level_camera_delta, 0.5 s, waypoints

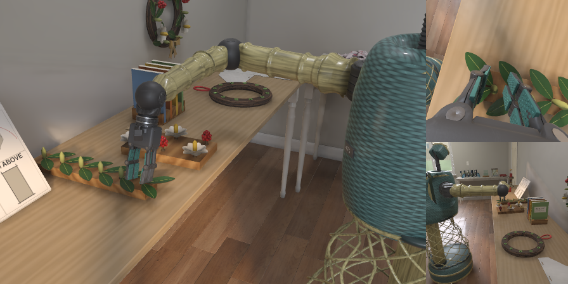R -202 617 1075, -14 94 -30, -90 0 43, 38. Base. Camera 684, 1 43 90, 100 -2 0

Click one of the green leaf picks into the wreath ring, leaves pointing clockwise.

R500503500500500500462 B500500500
